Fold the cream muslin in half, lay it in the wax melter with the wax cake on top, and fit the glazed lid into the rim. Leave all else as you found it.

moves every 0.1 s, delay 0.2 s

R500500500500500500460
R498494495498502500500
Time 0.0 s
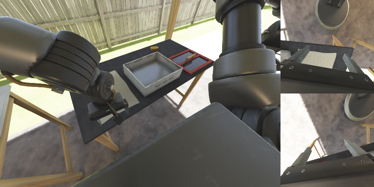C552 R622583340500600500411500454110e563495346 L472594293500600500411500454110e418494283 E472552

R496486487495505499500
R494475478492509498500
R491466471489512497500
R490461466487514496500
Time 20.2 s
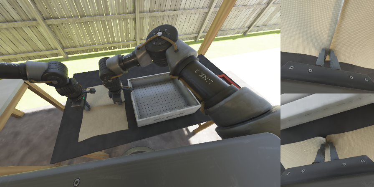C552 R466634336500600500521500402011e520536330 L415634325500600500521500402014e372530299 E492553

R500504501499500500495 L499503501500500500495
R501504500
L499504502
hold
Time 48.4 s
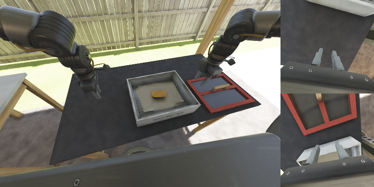C553 R594600352499600500516500401050e631515306 L447595324500600500523500403030e393502302 E492553

R559500509500498499500
R558499509500497499500
R558499509500497499500
R556499509501498499500
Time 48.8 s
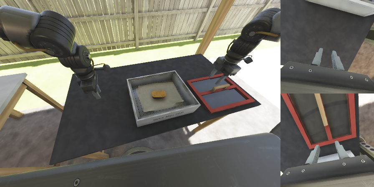C553 R618600355499600500520500402050e638518299 L447595324500600500523500403030e393503302 E492553

R547500507500498499500
R534500505
R517499504
R505499502501500499500
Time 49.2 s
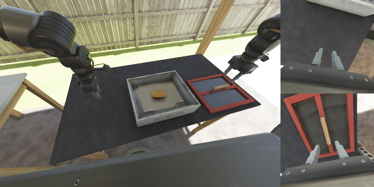C553 R640600358499600500523500403050e639520299 L447595324500600500523500403030e393503302 E492553

hold
R500499500
hold
R500505500
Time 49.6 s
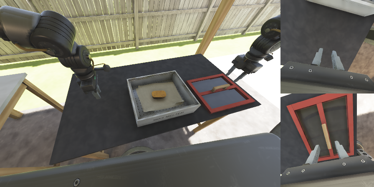C553 R645600359500600500524500403050e639520299 L447595324500600500523500403030e393503302 E492553

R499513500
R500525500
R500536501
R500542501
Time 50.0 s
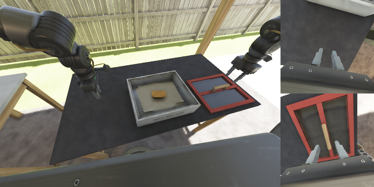C553 R645602359500600500524500403050e639521299 L447595324500600500523500403030e393503302 E492553

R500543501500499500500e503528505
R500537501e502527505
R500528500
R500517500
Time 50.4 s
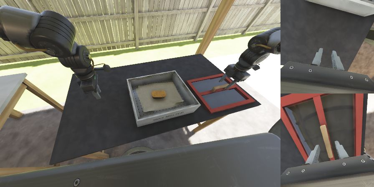C553 R645618360500600500524500403050e640530302 L447595324500600500523500403030e393503302 E492553

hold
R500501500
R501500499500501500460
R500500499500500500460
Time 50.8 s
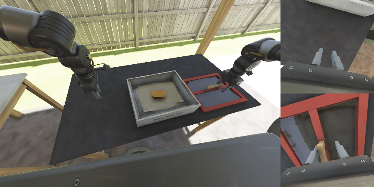C553 R645626360500600500525500403051e640535302 L447595324500600500523500403030e393502302 E492553

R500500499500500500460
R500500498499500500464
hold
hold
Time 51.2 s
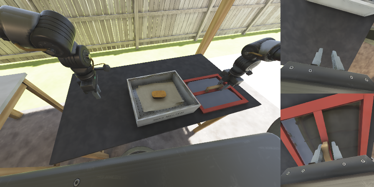C553 R645626360500600501525501403022e640535302 L447595324500600500523500403030e393502302 E492553

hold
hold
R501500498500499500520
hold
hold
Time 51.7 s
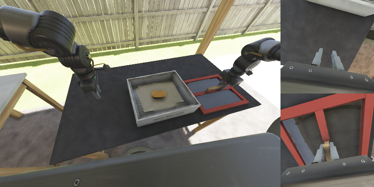C553 R645626360500600500524500403018e640535303 L447595324500600500523500403030e393502302 E492553

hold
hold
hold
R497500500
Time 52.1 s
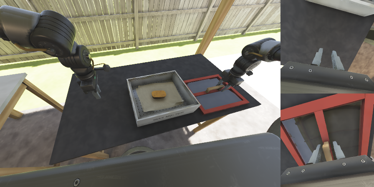C553 R645626360500600500524500403038e640535302 L447595324500600500523500403030e393502302 E492553

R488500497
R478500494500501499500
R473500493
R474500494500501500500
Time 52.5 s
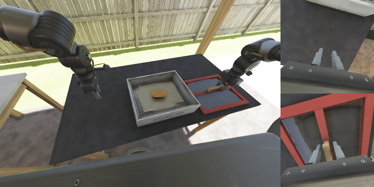C553 R643626359500600500524500403038e640535302 L447595324500600500523500403030e393502302 E492553

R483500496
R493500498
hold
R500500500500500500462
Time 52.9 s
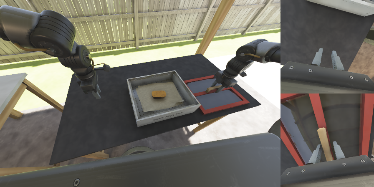C553 R634626357501600500523500403038e641535301 L447595324500600500523500403030e393502302 E492553

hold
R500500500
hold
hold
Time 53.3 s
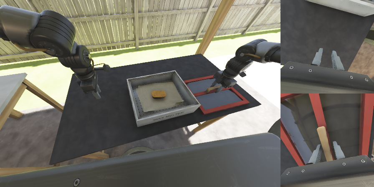C553 R633626357501600500523500403033e641535301 L447595324500600500523500403030e393502302 E492553

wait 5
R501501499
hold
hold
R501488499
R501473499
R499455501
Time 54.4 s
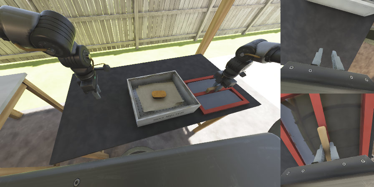C553 R634626357501600500523500403018e642535300 L447595324500600500523500403030e394503302 E492553

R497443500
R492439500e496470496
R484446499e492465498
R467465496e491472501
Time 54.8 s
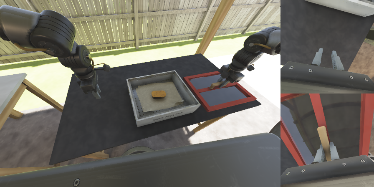C553 R633608357501600500523500403018e641526298 L447595324500600500523500403030e393502302 E492553

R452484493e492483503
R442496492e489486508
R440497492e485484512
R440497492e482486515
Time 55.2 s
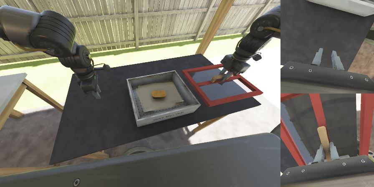C553 R622597355501600500522500403018e639519298 L447595324500600500523500403030e393502302 E492553

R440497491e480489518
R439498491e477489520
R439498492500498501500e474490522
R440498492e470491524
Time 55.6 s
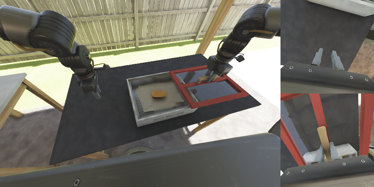C553 R596597352501600500522500403018e630513306 L447595324500600500523500403030e393502302 E492553

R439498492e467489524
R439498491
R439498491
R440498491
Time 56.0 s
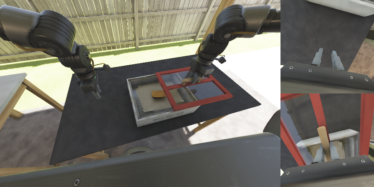C553 R572597349501600500523500403018e617509316 L447595324500600500523500403030e393503302 E492553

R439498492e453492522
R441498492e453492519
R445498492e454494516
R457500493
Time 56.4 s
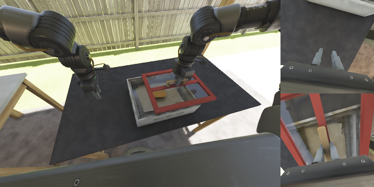C553 R551597346501600500523500403018e604507323 L447595324500600500523500403030e393502302 E492553

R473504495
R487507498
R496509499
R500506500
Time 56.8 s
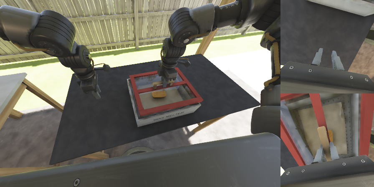C553 R533598343501600500524500403018e588507329 L447595324500600500523500403030e394502302 E492553

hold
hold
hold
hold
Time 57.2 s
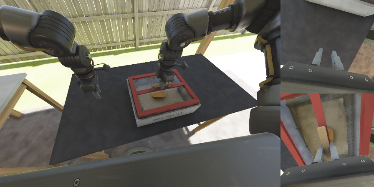C553 R532601343500600500524500403018e587508330 L447595324500600500523500403030e393502302 E492553

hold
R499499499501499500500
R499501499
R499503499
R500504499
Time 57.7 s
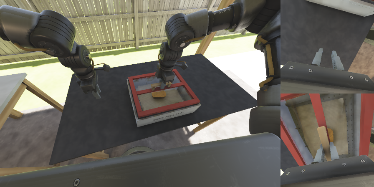C553 R532601343500600501525501403018e587508330 L447595324500600500523500403030e393502302 E492553

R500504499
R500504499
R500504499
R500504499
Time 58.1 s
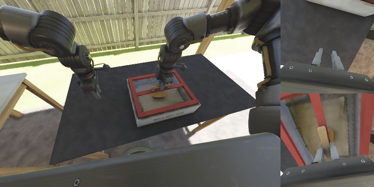C553 R532603343500600501525500403018e587510331 L447595324500600500523500403030e393502302 E492553

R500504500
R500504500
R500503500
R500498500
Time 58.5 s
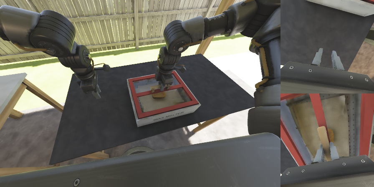C553 R532605343500600500525500403018e587511332 L447595324500600500523500403030e393502302 E492553

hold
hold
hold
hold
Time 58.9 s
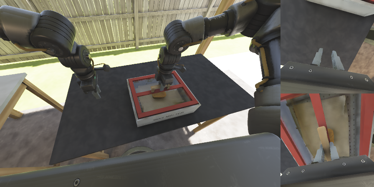C553 R532605343500600500525500403018e587511331 L447595324500600500523500403030e393502302 E492553

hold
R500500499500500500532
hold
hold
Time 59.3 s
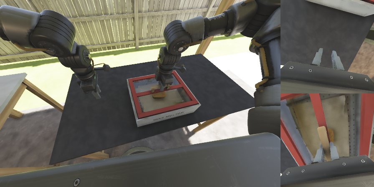C553 R532605343500600500525500403018e587511332 L447595324500600500523500403030e393502302 E492553

hold
hold
hold
R500495500
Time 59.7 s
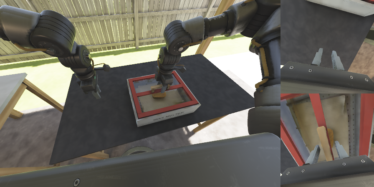C553 R532605343500600501525500403050e587511332 L447595324500600500523500403030e393502302 E492553

R500483500
R501469500
R505457501
R515452504e513466478
R530458508e522465472
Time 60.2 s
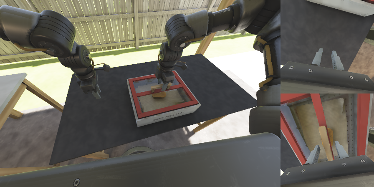C553 R532599343500600501525500403050e588508330 L447595324500600500523500403030e393502302 E492553

R542466511e529474472
R549472512
R546476512
R536482510
